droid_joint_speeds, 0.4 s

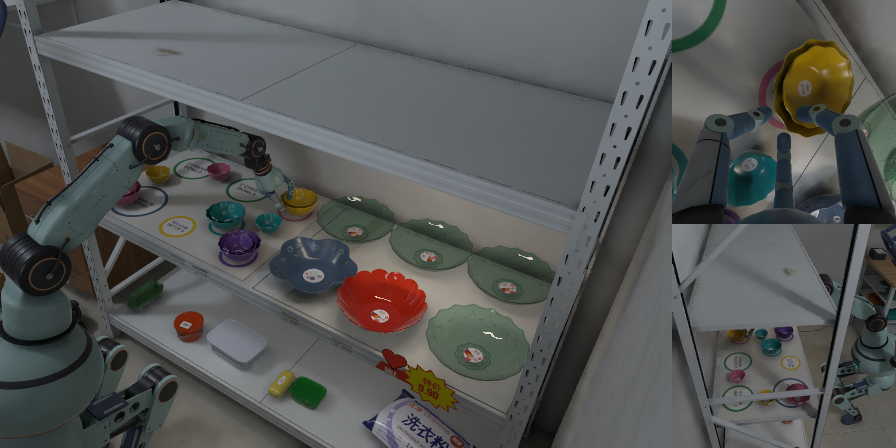R joints 10 39 66 -5 37 77, 719 -149 61, 39 -17 -90, 9 -97 22, 32, tips 0 -24 147, 21 12 147, -21 12 147. Torso joints 23. Base. Camera -516 -1087 1070, 70 42 -58, 53 -85 4

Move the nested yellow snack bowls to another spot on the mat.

[0.00, 0.06, -0.03, -0.01, -0.04, 0.02, 0.87, 0.000, 0.013, 0.000, -0.009, -0.006, 0.000, 0.009, -0.007, 0.000, 0.000, 0.000, 0.000, 0.000]
